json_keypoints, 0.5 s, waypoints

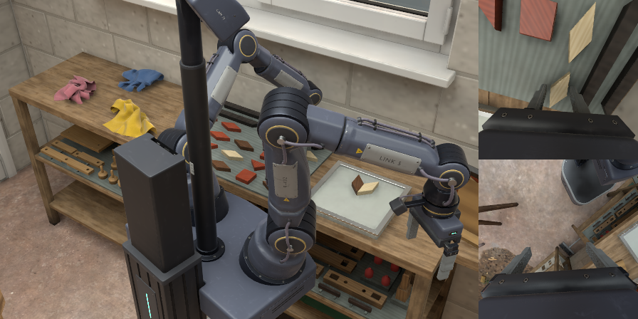R 180 -472 301, -1 0 -100, 44 90 0, 110. L 555 183 33, 0 0 -100, 90 44 0, 46. Base. Camera -657 -836 1174, 53 60 -60, 73 -68 -3
{"right": {"points": [180.6, -472.2, 421.3, 151.2, -530.3, 301.4, 208.5, -413.7, 301.3]}, "left": {"points": [555.0, 183.3, 152.9, 584.5, 197.2, 32.7, 525.1, 168.5, 33.0]}, "base": [0.0, 0.0, 0.000]}

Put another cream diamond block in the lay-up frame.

{"right": {"points": [180.7, -473.0, 421.0, 151.3, -531.0, 301.1, 208.6, -414.3, 301.0]}, "left": {"points": [554.9, 183.3, 152.9, 576.3, 193.2, 32.9, 533.2, 172.4, 33.0]}, "base": [0.1, -0.7, -0.001]}
